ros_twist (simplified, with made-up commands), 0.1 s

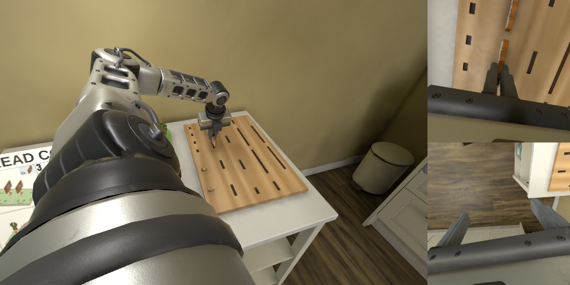R 401 46 347, 0 0 -100, 0 100 0, 110. L 337 621 65, 4 25 -97, 99 -17 0, 7. Base. Head 64 39. Camera 78 77 519, 34 70 -63, 90 -44 0

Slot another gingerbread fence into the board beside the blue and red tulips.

right_twist: {linear: {x: 0.000, y: 0.000, z: 0.000}, angular: {x: 0.00, y: 0.00, z: 0.00}}
right_gripper: {position: 0.110}
left_twist: {linear: {x: -0.106, y: -0.017, z: 0.107}, angular: {x: 0.01, y: 0.00, z: 0.22}}
left_gripper: {position: 0.000}
cmd_vel: {linear: {x: 0.000, y: 0.000}, angular: {z: 0.00}}
head: {pan: 0.00, tilt: 0.00}
